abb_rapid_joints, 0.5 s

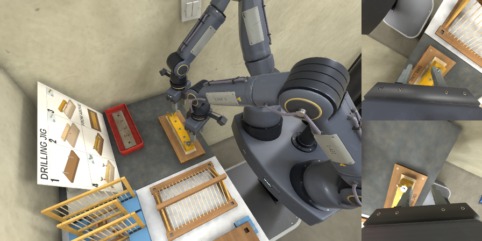R joints 60 15 35 121 -40 44 -115, 323 -382 874, 0 -1 -100, -89 -46 0, 50. L joints -54 61 5 83 -19 55 8, 321 -211 875, 0 0 -100, 89 46 0, 50. Torso joints 490. Base. Camera 561 177 1530, -25 -57 -78, -91 42 -2
T_ROB_R: MoveAbsJ [60.4,14.9,35.4,121.0,-40.2,44.3,-115.5], vmax, fine, tool0;
T_ROB_R: g_MoveTo 49.7;
T_ROB_L: MoveAbsJ [-54.1,60.8,5.0,82.8,-18.6,54.8,7.7], vmax, fine, tool0;
T_ROB_L: g_MoveTo 49.7;
Set_torso [489.8];
Set_base [0.0,0.0,0.0];

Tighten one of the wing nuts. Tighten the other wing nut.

T_ROB_R: MoveAbsJ [54.5,19.9,35.2,116.2,-42.7,47.9,-109.9], vmax, fine, tool0;
T_ROB_R: g_MoveTo 49.8;
T_ROB_L: MoveAbsJ [-50.4,61.8,4.6,79.6,-19.0,56.7,3.8], vmax, fine, tool0;
Set_base [-0.1,0.0,0.0];
